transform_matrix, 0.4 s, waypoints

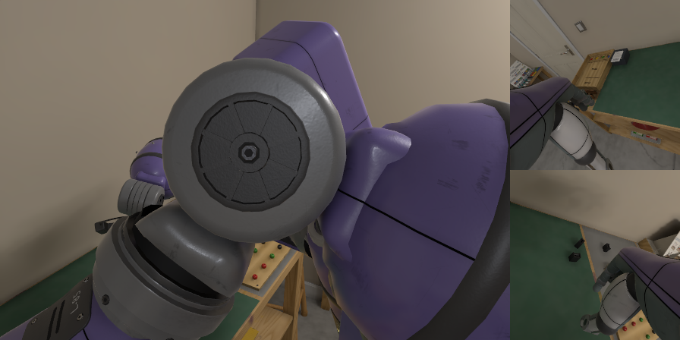R 378 -297 190, -13 1 -99, 6 -100 -2, 24, tips 15 20 124, 15 74 126, 6 43 74, -10 40 66. L 434 299 462, 0 0 -100, -100 0 0, 96, tips 15 12 123, 21 -106 124, 4 -106 125, -13 -107 122. Base. Camera 379 459 711, -29 -88 -38, -95 31 3
right matrix: 0.990 0.061 -0.131 0.378 0.063 -0.998 0.012 -0.297 -0.130 -0.020 -0.991 0.190; gripper: 0.024; thumb: 0.015 0.020 0.124; index: 0.015 0.074 0.126; middle: 0.006 0.043 0.074; ring: -0.010 0.040 0.066
left matrix: 0.000 -1.000 0.001 0.434 -1.000 0.000 -0.002 0.299 0.002 -0.001 -1.000 0.462; gripper: 0.096; thumb: 0.015 0.012 0.123; index: 0.021 -0.106 0.124; middle: 0.004 -0.106 0.125; ring: -0.013 -0.107 0.122
base: 0.000 0.000 0.000

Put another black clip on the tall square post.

right matrix: 0.962 -0.260 -0.085 0.362 -0.260 -0.965 0.018 -0.437 -0.087 0.004 -0.996 0.160; thumb: 0.015 0.019 0.124
left matrix: 0.000 -1.000 0.002 0.433 -1.000 0.000 -0.001 0.299 0.001 -0.002 -1.000 0.463
